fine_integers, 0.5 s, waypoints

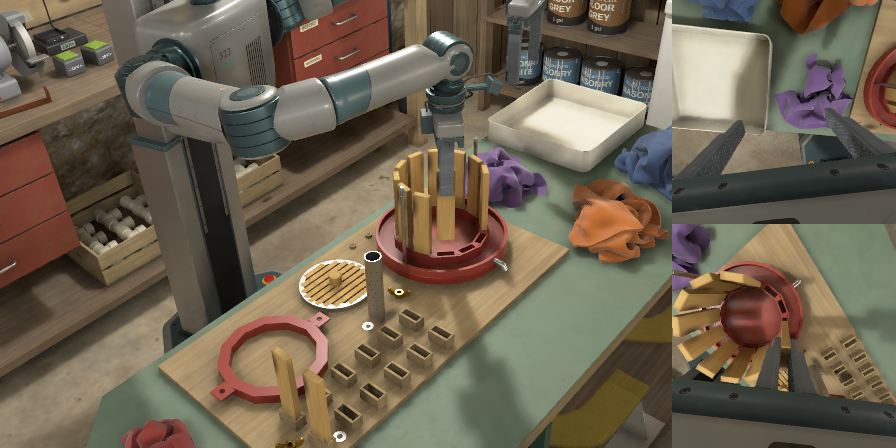R 679 -128 215, 0 0 -100, 51 -86 0, 11. L 666 340 257, 0 0 -100, 0 -100 0, 128. Base. Camera 1143 -1193 967, -46 68 -58, 86 51 -9
67920,-12828,21468,-30290,-8218,45,1106,66595,34043,25688,31403,8,-30,12800,0,0,0

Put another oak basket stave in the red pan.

67954,-12743,18003,-30290,-8216,43,6,66616,34044,25672,31401,7,-36,12800,0,0,-1
